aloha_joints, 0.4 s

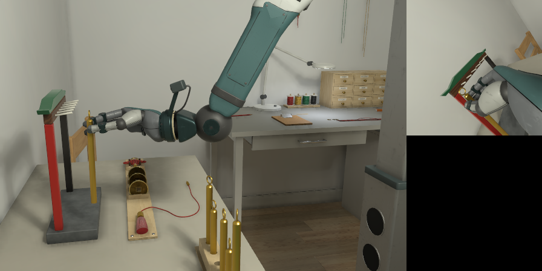R joints 109 86 67 -58 87, -164 -740 1035, 30 -95 -10, -95 -30 0, 8, tips 15 36 124, 21 58 125, 4 59 125. Torso joints 868. Base. Camera 634 -695 1217, -95 21 -25, 22 98 0
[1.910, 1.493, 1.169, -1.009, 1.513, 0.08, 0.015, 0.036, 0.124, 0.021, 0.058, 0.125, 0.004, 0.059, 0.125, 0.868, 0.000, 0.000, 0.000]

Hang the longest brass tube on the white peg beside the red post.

[1.915, 1.501, 1.147, -0.996, 1.512, 0.00, 0.015, 0.043, 0.122, 0.020, 0.053, 0.123, 0.004, 0.056, 0.124, 0.868, 0.000, 0.000, 0.000]
